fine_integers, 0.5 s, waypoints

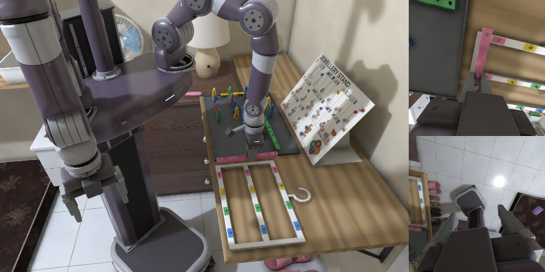R 281 -270 271, 1 0 -100, -34 -94 0, 94. L 329 271 65, 0 0 -100, 75 -66 0, 15. Base. Camera 743 -407 802, -53 56 -63, 74 67 -3
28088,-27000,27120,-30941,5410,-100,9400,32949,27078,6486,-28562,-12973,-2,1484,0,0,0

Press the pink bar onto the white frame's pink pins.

28101,-27053,27099,-30939,5409,-96,9400,35070,24048,5489,-28875,-12424,-135,0,-3,-6,-2
